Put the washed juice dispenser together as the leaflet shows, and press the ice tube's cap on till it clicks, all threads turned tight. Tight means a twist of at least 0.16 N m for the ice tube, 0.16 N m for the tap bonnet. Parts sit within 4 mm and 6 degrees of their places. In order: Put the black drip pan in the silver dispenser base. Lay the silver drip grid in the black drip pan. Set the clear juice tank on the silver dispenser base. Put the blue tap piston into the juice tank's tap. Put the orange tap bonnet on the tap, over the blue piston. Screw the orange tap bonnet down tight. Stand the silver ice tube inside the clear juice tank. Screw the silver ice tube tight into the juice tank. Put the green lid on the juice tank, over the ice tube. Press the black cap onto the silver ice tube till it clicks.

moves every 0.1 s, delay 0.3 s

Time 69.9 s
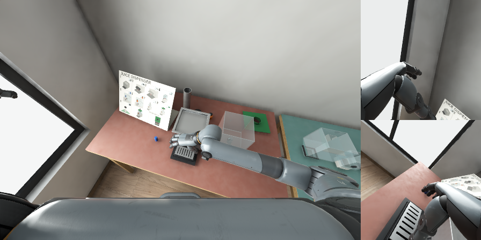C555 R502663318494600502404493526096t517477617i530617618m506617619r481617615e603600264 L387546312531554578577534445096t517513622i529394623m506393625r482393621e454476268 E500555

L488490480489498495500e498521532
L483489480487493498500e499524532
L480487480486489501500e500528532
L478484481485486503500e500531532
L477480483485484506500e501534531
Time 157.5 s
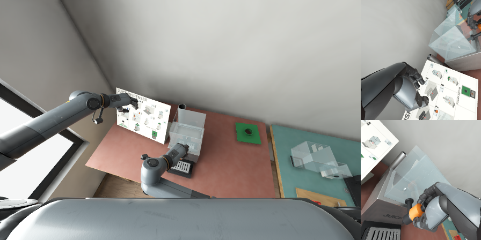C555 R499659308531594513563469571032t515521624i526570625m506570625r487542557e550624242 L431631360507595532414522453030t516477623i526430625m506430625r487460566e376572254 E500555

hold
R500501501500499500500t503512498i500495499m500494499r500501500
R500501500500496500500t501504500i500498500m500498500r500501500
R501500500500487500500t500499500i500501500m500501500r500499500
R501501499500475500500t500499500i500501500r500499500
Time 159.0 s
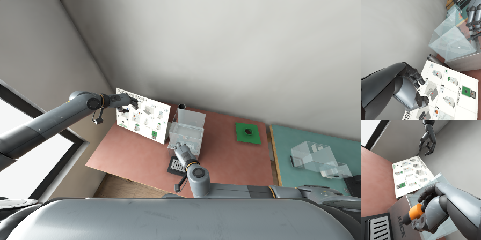C555 R499659308495594535445468577045t517516624i526577625m506578625r487540564e599608254 L431631360507595532414522453030t516477623i526430625m506430625r487460566e375573254 E500555

R503499503499458501500
R503498502499468501500
R501499501499482500500
hold
hold
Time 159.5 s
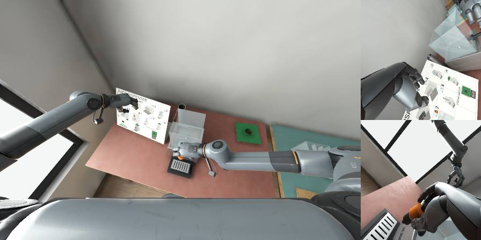C555 R499659307471594519405469507044t517516624i526577625m506577625r487540566e611583273 L431631359507595531414522453030t516477623i526430625m506430625r487460566e375573253 E500555

hold
hold
hold
Rt500506500i500495500m500494500
R500500500500501500500
R500500499500502500500t500505500i500495500m500494500
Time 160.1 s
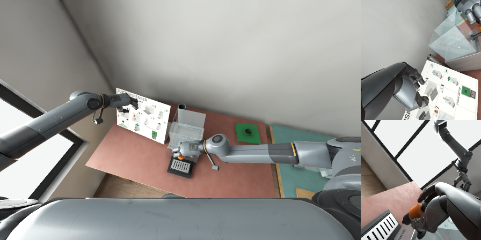C555 R499659307469594515405469497044t517516624i526577625m506577625r487540566e610579278 L431631360507595532414522453030t516477623i526430625m506430625r487460566e375573254 E500555

R499499499500502500500t500500499i500495500m500494500
R499499500500502500500i499495500m500499499
R500500500500502500500t501504500i500499500m500497499
R501500500500502500500t501512498i500498499m500496498r500500499
R501500500500504500500t502517497i500495498m500493497r500500497
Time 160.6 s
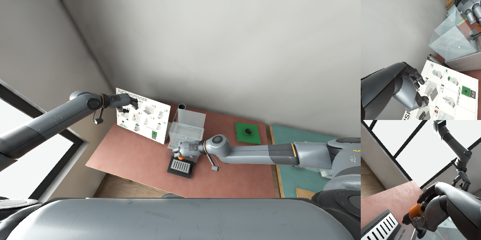C555 R499659307469594516405469499035t516520624i526572625m506572625r487540566e610580278 L431631360507595532414522453030t516477623i526430625m506430625r487460566e375573254 E500555

R500500499500513501500t502518496i499493498m500491497
R498500499500524500500r500500497e504516478
R497499498501537500500r500500497e499525473
R497499499501546500500r500500497
R497500500500550500500r500500497
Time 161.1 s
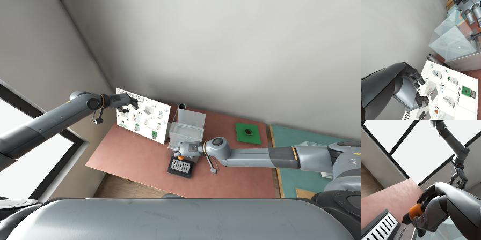C555 R499659307471594518405469510032t516521623i526570624m506570625r487540564e611582274 L431631359507595531414522453030t516477623i526430625m506430625r487460566e375573253 E500555

R497500500501551500500
R496500501501552500500r500501497e449557464
R496500502501552500500e437552469
R497500502501552500500e427544472
R497500503500551499500r500501499
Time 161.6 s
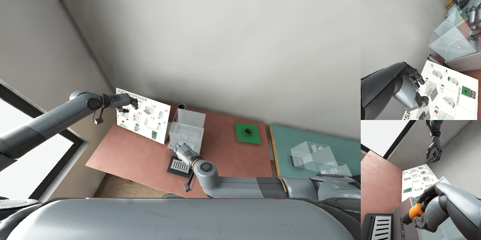C555 R499659308494594533444469577032t516522623i526570624m506570625r487540560e602603258 L431631360507595532414522453030t516477623i526430625m506430625r487460566e375573254 E500555

R497500503500551499500
R498500503500550499500e422509492
R499500503500542499500
R499500503501531499500
R500500501501516499500e473498497
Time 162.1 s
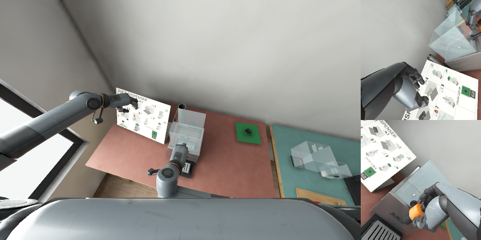C555 R499659308523594523532470590032t516521623i526570624m506570625r487542557e564623243 L431631360507595532414522453030t516477623i526430625m506430625r487460566e376572254 E500555

R500500501500505500500
hold
hold
hold
hold
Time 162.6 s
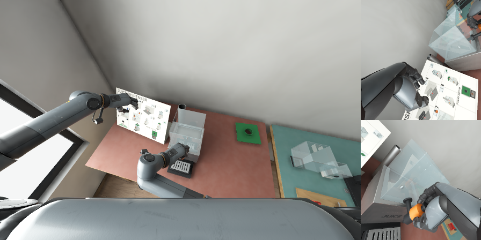C555 R499659308532594509570470565032t516521623i526570624m506570625r487542557e543623241 L431631360507595531414522453030t516477623i526430625m506430625r487460566e376572254 E500555

R501500500t502508499i500497500m500496499
R501500500501497500500t501500500i500499500m500499500
R501500500501487500500t500499500i500501500m500501500
R501500499500475500500t500499500i500502500m500502500e537503501
R501500498500463500500t500499500i500503500m500502500
R502501497500453500500t499498500i500503500m500503500
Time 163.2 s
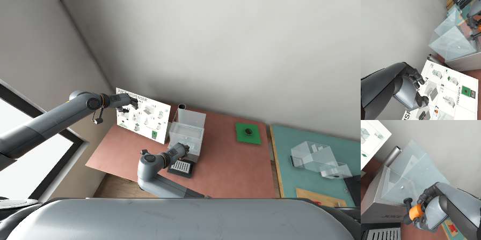C555 R499659308531594512567470568034t516520623i526570625m506571625r487542557e544623241 L431631360507595532414522453030t516477623i526430625m506430625r487460566e376572254 E500555

R504500497501449500500t499497500i500504500m500505500r500499504e581483514
R504500498501448500500t500497500i500504500r500498506e582471523
R503500499500447500500t501499500m500502499r500498506e577460528
R502500499499447500500r500500505
R502500499499448501500r500500504e557445535
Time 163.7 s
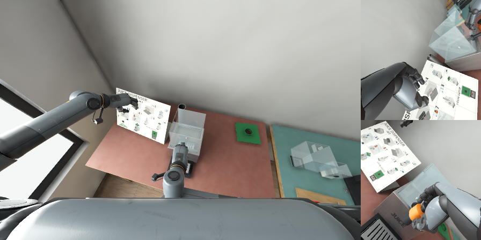C555 R499659308514594532498468595042t516516624i526575625m506576625r487541559e575621244 L431631360507595532414522453030t516477623i526430625m506430625r487460566e375573254 E500555

R503499500499448501500
R504499501499448501500
R503499502499449501500
R503499503499458501500
R502499503499469501500
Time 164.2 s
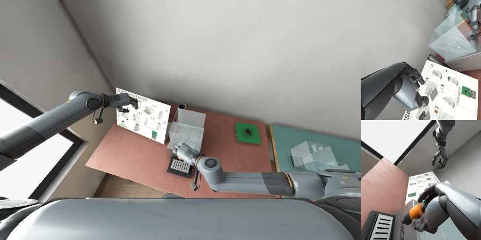C555 R499659307483594530419469550044t517516624i526577625m506577624r487540566e608595262 L431631360507595532414522453030t516477623i526430625m506430625r487460566e375572254 E500555

R501500501499482500500
hold
R500499500
hold
hold
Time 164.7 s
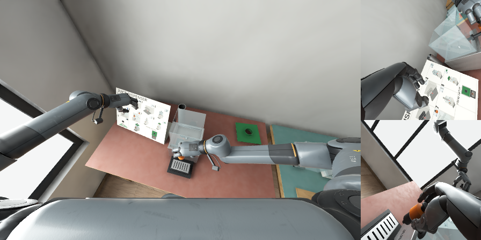C555 R500659307469594515405469497044t517516624i526577625m506577624r487540566e610580277 L431631359507595531414522453030t516477623i526430625m506430625r487460566e376572253 E500555

hold
R500500500500501500500t500505500i500495500m500496500
R500500500
R500500500500502500500t500505500i500495500m500496500
Rt500499500i500495500m500496500
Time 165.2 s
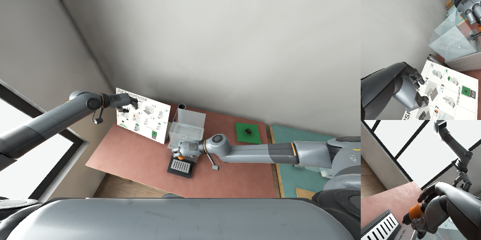C555 R499659307469594515405469497044t517516624i526577625m506577624r487540566e610579278 L431631359507595532414522453030t516477623i526430625m506430625r487460566e375572254 E500555

R499500500500502500500i500495500m500496500
R499500500500502500500t500503500i500499500m500499500
R500500500500502500500t501511498i500498499m500499499r500500499
R501500500500504500500t502517497i500496499m500496499r500500497
R500500499500513500500t502517496i500493498m500494498
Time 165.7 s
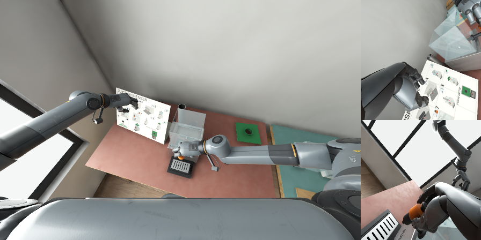C555 R499659307469594516405469500036t516518624i526570625m506571624r487540566e610580278 L431631360507595532414522453030t516477623i526430625m506430625r487460566e375572254 E500555

R498500499500524500500t502516497i499492498m500492498r500500497e503515479
R497500499501536500500i499491498r500500497
R497500499501546500500r500500497e491538467
R497500500500551500500r500500497
R497500501501552500500e464555466
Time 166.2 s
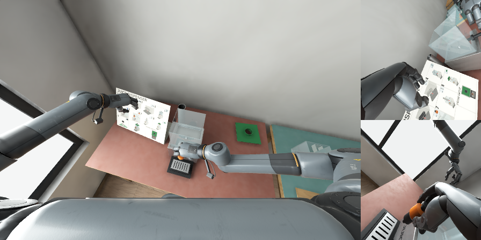C555 R499660307475594523409469526033t516521623i526570624m506571624r487540563e611584272 L431631360507595531414522453030t516477623i526430625m506430625r487460566e375573254 E500555

R497500501501552500500r500501497
R497501502501551500500e437551468
R497501502500551499500
R497500503500551499500i499493499m500494498r500501499e421532478
R498501503500552499500
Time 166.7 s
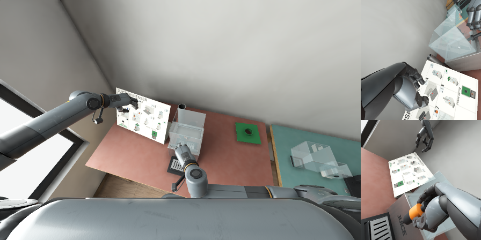C555 R499659308503594534469469590033t516521623i526570624m506570624r487541558e597609254 L431631360507595532414522453030t516477623i526430625m506430625r487460566e375572254 E500555

R498501504500550499500
R499501503500541499500
R500500502500530499500
R500500501500516500500
hold
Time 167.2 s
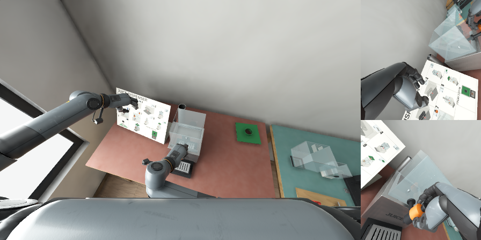C555 R499660308529594516555470578033t516521623i526570625m506571624r487542557e556624242 L431631360507595532414522453030t516477623i526430625m506430625r487460566e376572254 E500555

hold
hold
Rt502513498i500494499m500495499r500501500
R501500500500497499500t501504500i500498500m500498500
R501500500500487499500t500499500i500501500m500501500r500499500
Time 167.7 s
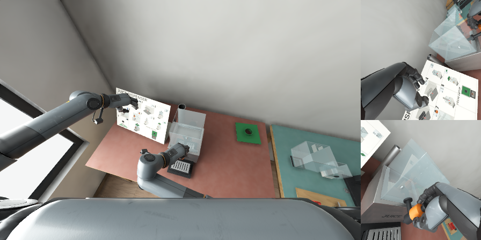C555 R499660308532594510570470565033t516521623i526570625m506571624r487542557e543623242 L431631360507595532414522453030t516477623i526430625m506430625r487460566e375572254 E500555

R501501499501475500500t500499500i500501500m500501500r500499500
R502501498501462501500t500499500i500502500m500502500
R503500498500453501500t500498500i500503500m500502500e574494508
R503500498500449500500t500496500i501506500m500504500r500500502
R503500498501448500500m500504500r500499505
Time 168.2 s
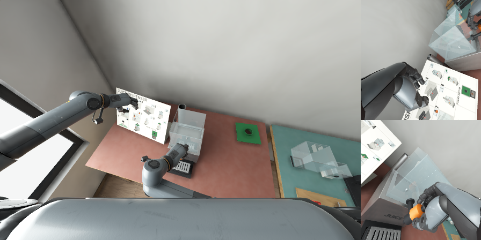C555 R499660308528594519550469581036t516519624i526571625m506572625r487542557e552624241 L431631360507595532414522453030t516477623i526430625m506430625r487460566e376572254 E500555

R502499499500448500500t500499500r500498506e575460528
R502499499500448500500r500499506
R503500500500448501500t501501500r500500505e557444536
R503500500499448501500
R503499501499448501500
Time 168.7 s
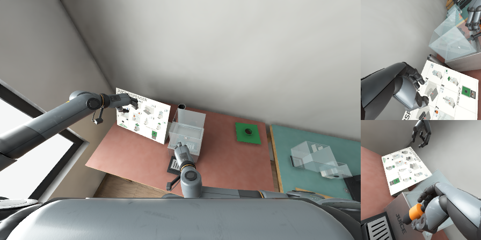C555 R499660308502594535461468586045t516515624i526577625m506577625r487540562e592613250 L431631360507595532414522453030t516477623i526430625m506430625r487460566e375573254 E500555

R503499503499450501500r500500501
R503499503499458500500
R502499503499468500500
R501499502499482500500
hold
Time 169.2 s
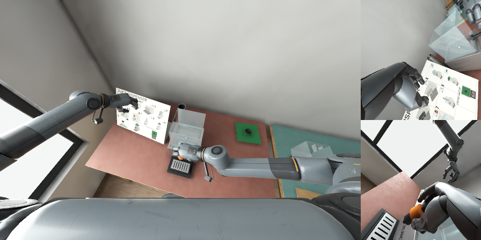C555 R499660307473594522407469518045t517516624i526577625m506577625r487540566e611586270 L431631360507595532414522453030t516477623i526430625m506430625r487460566e375572254 E500555

hold
hold
R499500500500501500500t500503500i500496500m500497500
R499501501500502500500t500505500i499494500m500495500
Rt500505500i499494500m500495500
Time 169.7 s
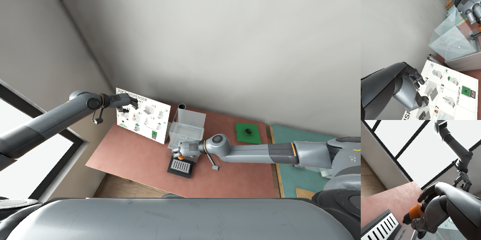C555 R500659307469594515405469497045t517516624i526577625m506577625r487540567e610579278 L431631360507595532414522453030t516477623i526430625m506430625r487460566e375572254 E500555

R500500500500502501500t500505500i499494500m500495500
Rt500499500i499494500m500495500
R500499499500502500500t500501500i500498500m500499500
Rt500508499i500496499m500497499r500500499
R500500500500504500500t501515497i500494498m500495498r500500497
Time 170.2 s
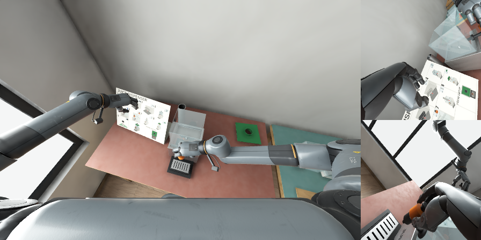C555 R499660307469594516405469500035t517520624i526571625m506572625r487540567e610580277 L431631359507595531414522453030t516477623i526430625m506430625r487460566e376572254 E500555

R500500500500513500500t502518496i499492497m500493497
R499500499500524500500r500500497e503513481
R498499499500537500500t502517497i499490498m500492498r500500497
R497499499501546500500r500500497
R497500500501550500500r500500497
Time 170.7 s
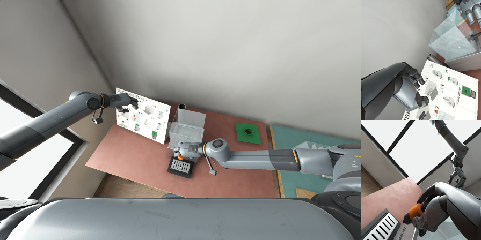C555 R499660307472594520406469514032t516521623i526570625m506570624r487540564e611582274 L431631359507595531414522453030t516477623i526430625m506430625r487460566e375572253 E500555

R497500500500552500500e464555466
R497500501500552500500t503517496r500501497
R497501502501551499500
R497501502501552499500e427544472
R497501502501551499500r500501499
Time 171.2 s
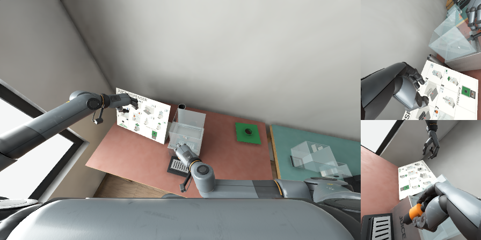C555 R499660308497594534452469582032t516521624i526569625m506570625r487540560e603603258 L431631360507595532414522453030t516477623i526430625m506430625r487460566e375572254 E500555

R497501503500551499500
R498500503500550500500e423510491
R499500503500541499500
R499500502500530499500e452497497
R500500501500517500500
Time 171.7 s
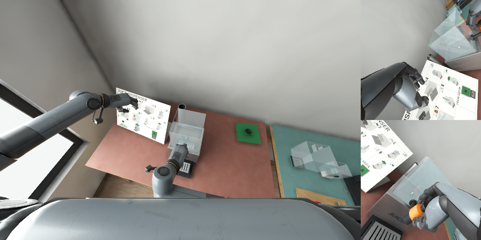C555 R499660308524594524532469590032t516521624i525569625m506569625r487542557e564623243 L431631360507595532414522453030t516477623i526430625m506430625r487460566e376572254 E500555

hold
hold
hold
hold
hold
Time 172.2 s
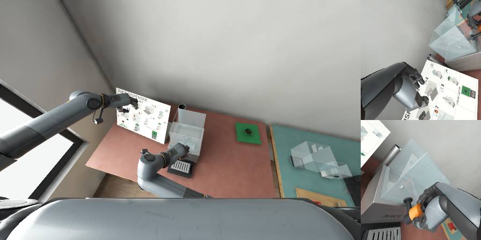C555 R499660308532594510570470565032t517521624i525569625m506569625r487542557e544623242 L431631360507595532414522453030t516477623i526430625m506430625r487460566e376572254 E500555

R501500500
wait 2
Rt502513498i499494499m500495498r500501499
R501500499500497500500t501505499i500498499m500498499r500500499
R501500499500487500500t500499500i500501500m500501500r500499500e516502494
R501500499501476500500t500499500i500501500m500501500r500499501
R501500498501464500500t500498500i500502500m500502500
R502500497501456500500t500498500i500502500m500502500
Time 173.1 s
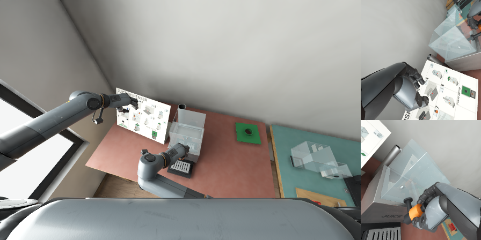C555 R499660308532594510569470566033t517520624i526569625m506570625r486543556e545623241 L431631360507595532414522453030t516477623i526430625m506430625r487460566e376572254 E500555

R503500498500452500500t499495500i501507500m500506500r500500501e576487512
R503500498500450500500r500499505
R502500499500450500500t500499500i500504500r500498506
R502500499500450501500t500502500r500499506e568455531
R503499500500451501500r500500504
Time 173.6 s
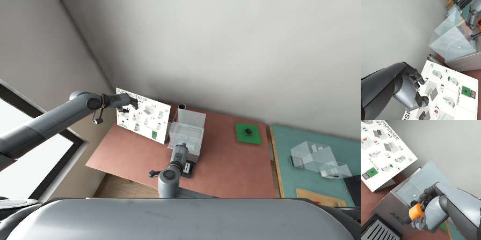C555 R499660308518594529510469594041t517516624i526573625m506574625r487542558e574622242 L431631360507595532414522453030t516477623i526430625m506430625r487460566e376573254 E500555

R504499501500452501500r500500503
R503499501499459501500e529456531
R502500501499469500500
R501500501499483500500
hold
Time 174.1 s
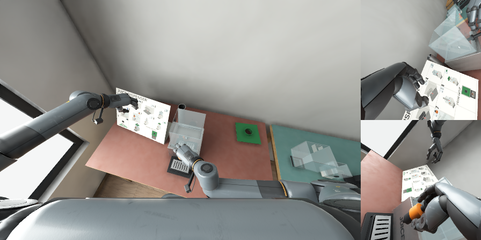C555 R499660307488594533430468564045t517516624i526577625m506577625r487540565e607599258 L431631360507595532414522453030t516477623i526430625m506430625r487460566e375573254 E500555

R500500500500500501500
hold
hold
hold
hold
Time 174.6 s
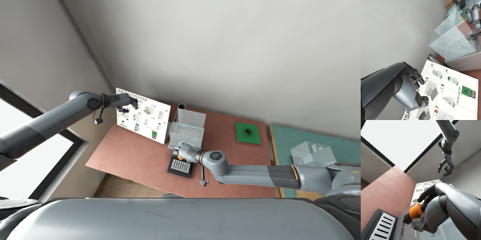C555 R500660307479594528414469541044t517516624i526577625m506577625r487540566e611590264 L431631359507595531414522453030t516477623i526430625m506430625r487460566e376572254 E500555

R499499501
R499499501
hold
hold
Rt500503500i500496500m500496500
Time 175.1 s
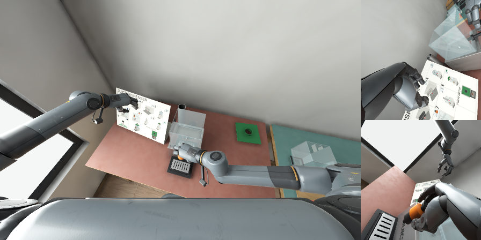C555 R499660307479594528415468541044t517516624i526577625m506577625r487540566e611590264 L431631359507595531414522453030t516477623i526430625m506430625r487460566e375572254 E500555

R500500500500501500500t500505500i499494500m500494500
R500500500500502500500t500505500i499494500m500494500
R500500500500502500500t500499500i499493500m500494500
R500500500500502500500t500499500i499493500m500494500
R500500500500502500500t501505499i500497499m500498499
R500500500500502500500t501514498i500496498m500497498r500500498
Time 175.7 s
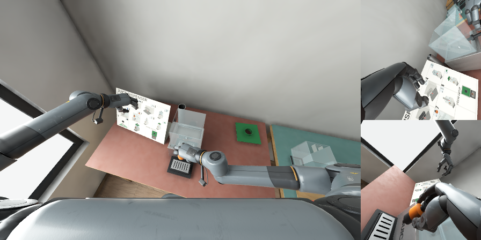C555 R499660308479594528415468543036t517519624i526572625m506572625r487540566e611591264 L431631360507595532414522453030t516477623i526430625m506430625r487460566e375572254 E500555

R501500500500503500500t502520496i500493498m500494497r500500497
R500500500500508500500t502521496i499492498m500492497r500500497
R499500500500514500500i499490498m500491497r500500497e494512492
R499499500500517500500r500500497
R499500500500517500500r500500497
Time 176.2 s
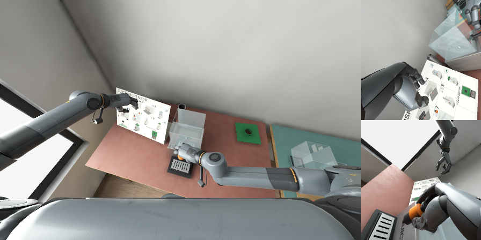C555 R499660308480594529417469546033t516520623i526570625m506570625r487540565e611592263 L431631360507595532414522453030t516477623i526430625m506430625r487460566e375572254 E500555

R499500500501516500500r500500497
R499500500501516500500
R499500500500517500500r500501498
R499500500500517500500e484517490
R499500500500517500500
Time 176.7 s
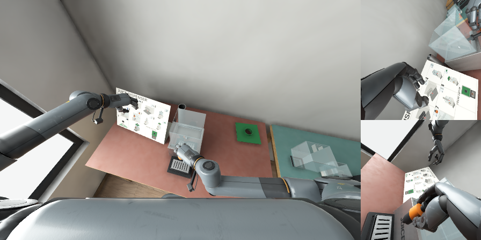C555 R499660308489594533434469568032t516521624i526569625m506570625r487540560e606600257 L431631360507595532414522453030t516477623i526430625m506430625r487460566e376572254 E500555

R499500500501517500500r500501499
R499500500501517500500
R499500500500517500500
R499500501500516500500t505519496r500501499e478514492
R500500501500516500500
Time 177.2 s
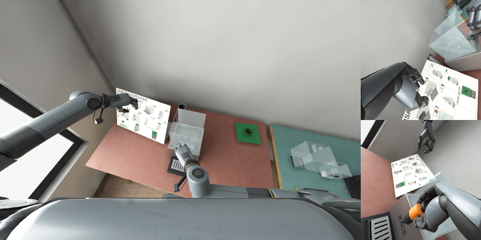C555 R499660308500594534459469586032t515521624i526569625m506570625r487541558e597610251 L431631360507595531414522453030t516477623i526430625m506430625r487460566e376573254 E500555

R501500500500494500500
Rt507519496
hold
hold
hold
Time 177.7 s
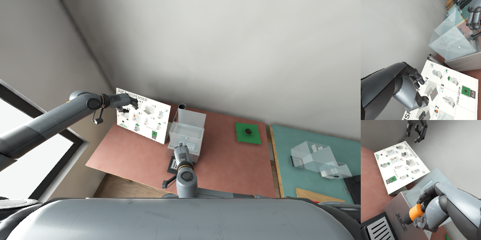C555 R499660308506594534475469592032t515521624i525569625m506570625r486543556e590615247 L431631360507595532415522453030t516477623i526430625m506430625r487460566e376573254 E500555

R499500500500504500500
R499500500500508500500
R500500500501510500500
R500500500501510500500
R500500500500510500500
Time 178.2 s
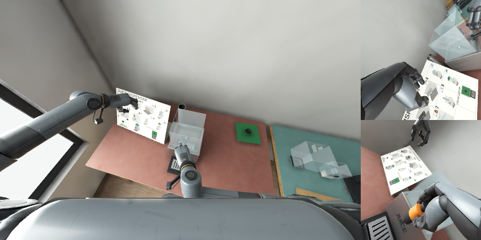C555 R499660308506594533473469591032t516521624i526569625m506569624r486543556e591614247 L431631360507595532414522453030t516477623i526430625m506430625r487460566e376573254 E500555

R500500500500510500500
hold
hold
hold
Rt508519495
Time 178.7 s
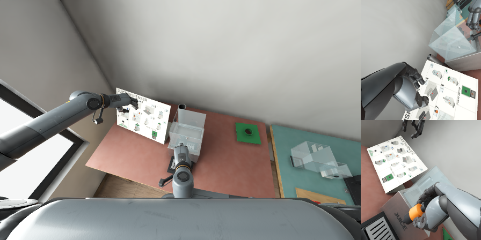C555 R499660308512594532489469595032t514521623i525569625m506570625r486543556e583618244 L431631360507595532414522453030t516477623i526430625m506430625r487460566e376573254 E500555

Rt504510499i500495499m500495499
Rt499500500i500499500m500499500
R501500500500502501500t500499500i500501500m500501500
Rt500499500i500502500m500502500
Rt501499500i500502500m500502500
Rt501498500i500503500m500503500
Rt502495500i501507500m500505500r500499504
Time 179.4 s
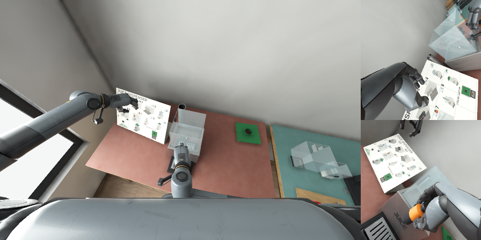C555 R499660308512594532492469595035t513519624i526570625m506571625r486543556e582619244 L431631360507595532414522453030t516477623i526430625m506430625r487460566e376573254 E500555

Rt502497500r500499505
Rt502499500i500503500r500499505
Rt501501500r500499505
Rr500499505
R500499500r500499504
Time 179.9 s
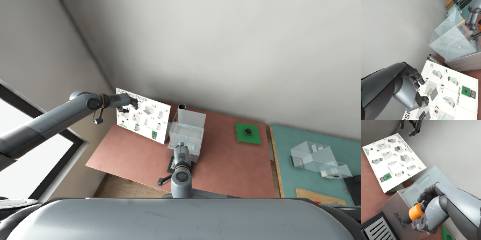C555 R499660308512594532492469595045t516515624i526577625m506577625r487542560e582619243 L431631360507595532414522453030t516477623i526430625m506430625r487460566e376573254 E500555

R500495500
R500488500
R500482500
R500477500e501500504
R500476500
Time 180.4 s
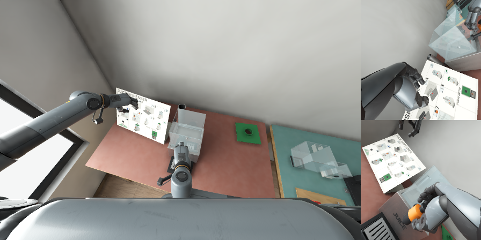C555 R499658308512594532492469595044t516516624i526577625m506577625r487540566e582619243 L431631360507595532414522453030t516477623i526430625m506430625r487460566e375573254 E500555

R500480500
R500487500
hold
R500499500
hold
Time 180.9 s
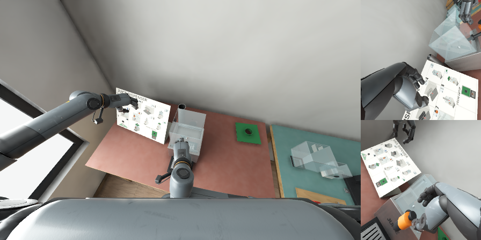C555 R499647308512594532492469595044t516516624i526577625m506577625r487540566e582619244 L431631360507595531414522453030t516477623i526430625m506430625r487460566e375572254 E500555

hold
R513500493500496499500 L514500505498498500500t501505500i501495500m500494499
R529499485500492498500 L529501511496495500500t501511500i501489500m500489499
R543496483499489498500e558465489 L543501516494493500500t500515500i501485500m500484500
R553493486499486498500e568447491 L552501519493492500500t500514500i501486500m500486500
R556491495500484498500e569431495 L554501521493491501500m500492500
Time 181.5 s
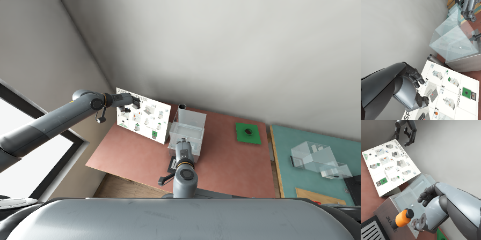C555 R503646306512594532488469594044t516516624i526577625m506577625r487540566e586617244 L435631361506595530416521451036t517479624i526427625m506427625r487460566e377573255 E500555

R555490505499483498500e560420495 L553502521492491501500
R549489519499482498500e544418498 L552502522492491500500i500499500
R544489531500482498500 L552502522493491500500
R539490542500483497500 L554502521493491500500
R533491549499484497500 L554503521493491500500
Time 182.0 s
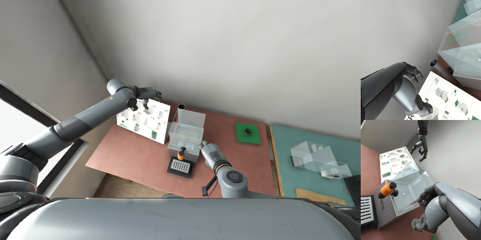C555 R530642304506594534460471587044t516516624i526577625m506577625r487540566e618586239 L461632372502599516425512435067t517495624i527411625m506411624r487460566e389586274 E500555

R530491551499485498500 L552506521493491500500
R528490551500485499500 L547509519493492500500
R527490551500485499500 L531515512496495500500
R526490551500485498500 L515519505499497499500
R525490549500486498500 L503514501500499499500
